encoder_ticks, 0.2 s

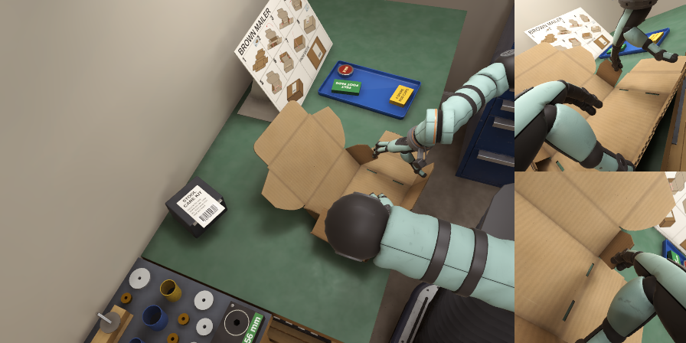R joints 43 41 -59 120 68 -116 124, 389 -117 67, -19 5 -98, 96 -19 -19, 81, tips 13 -31 89, 18 110 90, 3 110 91. L joints 101 36 -139 125 138 56 -32, 353 34 85, -3 -40 -91, -84 50 -19, 74, tips 13 4 104, 18 -82 105, 3 -82 105. Torso joints 335. Base. Camera 247 565 996, 41 -43 -81, -83 -54 -13
2532,2514,1379,3412,2827,723,3458,81,13,-31,89,18,110,90,3,110,91,3200,2458,472,3476,3620,2688,1689,74,13,4,104,18,-82,105,3,-82,105,335,0,0,2048

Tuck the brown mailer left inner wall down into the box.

2532,2514,1380,3409,2826,725,3455,81,13,-31,89,18,109,90,3,110,91,3122,2479,505,3461,3575,2733,1616,73,12,3,104,18,-83,106,3,-82,105,336,0,0,2048
